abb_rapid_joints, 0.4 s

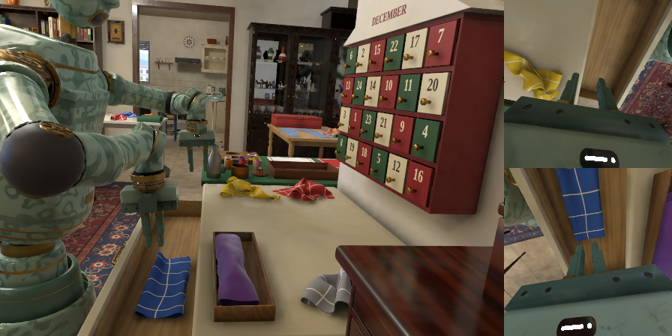R joints 76 61 -85 141 94 -106 24, 374 -222 788, 9 -1 -100, 100 0 9, 14. L joints 89 50 -79 127 115 -114 22, 454 190 859, 7 -1 -100, -100 1 -7, 34. Torso joints 224. Base. Camera 481 -964 1118, 12 97 -21, 99 -11 6
T_ROB_R: MoveAbsJ [75.6,60.6,-85.3,140.9,93.7,-106.0,23.8], vmax, fine, tool0;
T_ROB_R: g_MoveTo 14.3;
T_ROB_L: MoveAbsJ [88.7,50.0,-79.0,126.6,115.3,-114.4,22.0], vmax, fine, tool0;
T_ROB_L: g_MoveTo 33.7;
Set_torso [223.6];
Set_base [0.0,0.0,0.0];

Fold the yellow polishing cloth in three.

T_ROB_R: MoveAbsJ [75.5,60.5,-85.3,140.7,93.5,-105.9,23.6], vmax, fine, tool0;
T_ROB_L: MoveAbsJ [85.9,56.0,-73.1,118.7,116.5,-115.0,7.9], vmax, fine, tool0;
Set_torso [224.6];
Set_base [-0.1,0.0,0.0];
